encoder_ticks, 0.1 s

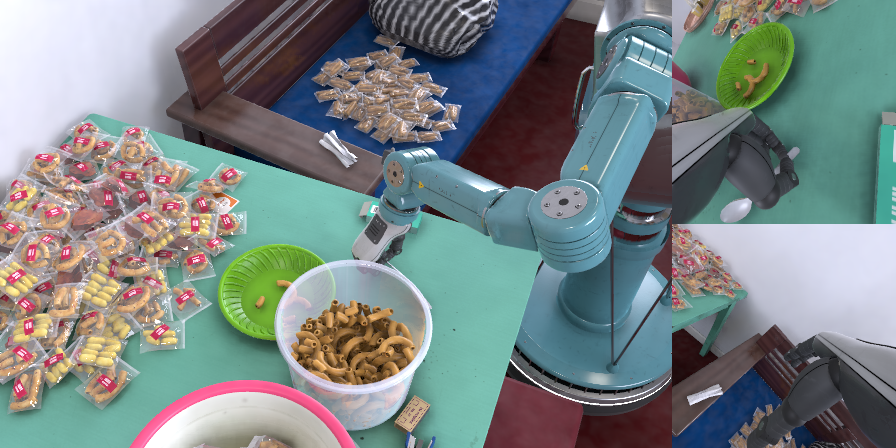R joints 111 8 -77 88 61 -97 75, 567 25 281, 0 0 -100, 100 0 0, 96, tips 15 -12 123, 21 106 124, 4 106 125. L joints 28 86 -37 116 59 -73 90, 395 453 12, -23 -26 -94, -53 -78 35, 0, tips 19 -39 107, 19 -50 107, 7 -45 62. Torso joints 207. Camera 160 1269 1085, 25 -61 -75, -93 -38 1
3310,2135,1170,3046,2743,949,2904,96,15,-12,123,21,106,124,4,106,125,2365,3027,1623,3369,2717,1212,3072,0,19,-39,107,19,-50,107,7,-45,62,207

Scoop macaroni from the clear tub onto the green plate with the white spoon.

3310,2135,1170,3047,2743,949,2904,96,15,-12,123,21,106,124,4,106,125,2365,3027,1624,3370,2716,1212,3073,0,19,-56,94,22,-38,100,7,-45,62,207
